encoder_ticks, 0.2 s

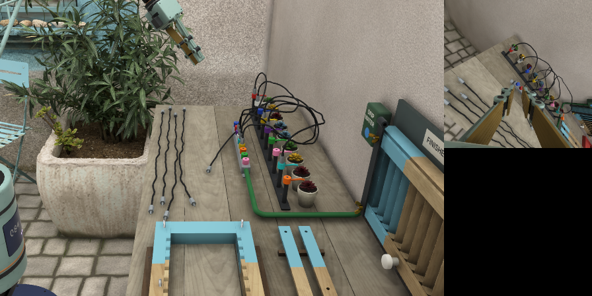R joints -52 28 97 -50 51 43, 702 533 283, 62 -18 -77, 46 -71 54, 23. Torso joints 38. Base. Camera 659 -1164 756, 9 89 -45, 100 -7 5
1456,2361,3151,1478,2629,2535,23,38,0,0,2048

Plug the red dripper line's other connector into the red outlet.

1486,2359,3147,1542,2720,2338,23,38,0,0,2048
